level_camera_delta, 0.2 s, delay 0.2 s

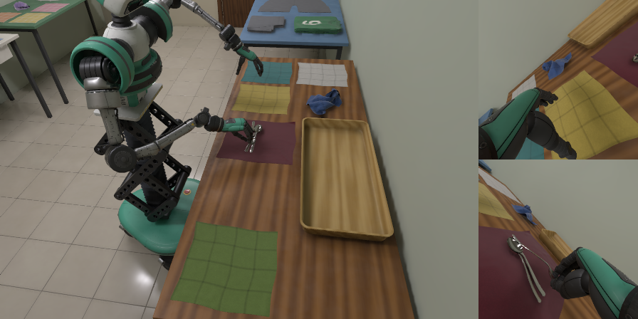R 5 832 1081, 47 88 1, 86 -47 21, 0, tips 16 39 124, 20 54 125, 4 50 124, -12 50 122, -27 50 109. L 24 757 1523, 0 100 0, -99 0 16, 96, tips 15 12 123, 21 -106 124, 4 -106 125, -13 -107 122, -28 -104 102. Base. Camera 1680, -2 66 75, 100 3 0

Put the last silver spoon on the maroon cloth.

R500512519499498499500t499513495i500492497m500497499r500497499l499501500 L500500500 B500500500
